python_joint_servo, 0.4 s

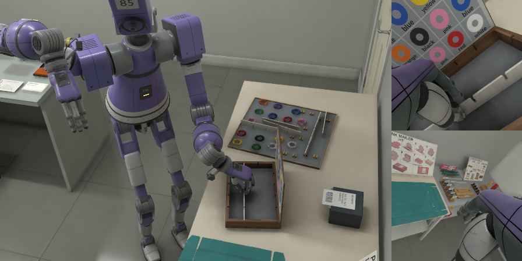R joints 17 126 28 101 116 -71 27, 430 -321 571, 0 0 -100, 100 0 0, 96, tips 15 -12 123, 21 106 124, 4 106 125, -13 107 122. L joints 34 3 -20 89 -35 -95 73, 489 204 38, 1 12 -99, -51 -85 -11, 0, tips 15 -40 124, 24 -54 125, 6 -54 125, -11 -43 55. Torso joints 490. Base. Camera 1574 -434 1397, -71 30 -64, 43 90 -6
right.servo_j([0.298, 2.201, 0.489, 1.759, 2.023, -1.238, 0.463])
right.gripper.move(0.096)
right.move_thumb(0.015, -0.012, 0.123)
right.move_index(0.021, 0.106, 0.124)
right.move_middle(0.004, 0.106, 0.125)
right.move_ring(-0.013, 0.107, 0.122)
left.servo_j([0.587, 0.047, -0.357, 1.545, -0.613, -1.652, 1.266])
left.gripper.move(0.000)
left.move_thumb(0.015, -0.040, 0.124)
left.move_index(0.024, -0.054, 0.125)
left.move_middle(0.006, -0.054, 0.125)
left.move_ring(-0.011, -0.043, 0.055)
torso.move(0.490)
base.move(0.000, 0.000, 0.000)

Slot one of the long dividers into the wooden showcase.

right.servo_j([0.300, 2.202, 0.489, 1.758, 2.024, -1.240, 0.463])
left.servo_j([0.588, 0.049, -0.355, 1.567, -0.611, -1.671, 1.248])
left.gripper.move(0.006)
left.move_thumb(0.015, -0.035, 0.124)
left.move_index(0.023, -0.059, 0.126)
left.move_middle(0.006, -0.058, 0.125)
left.move_ring(-0.011, -0.043, 0.056)
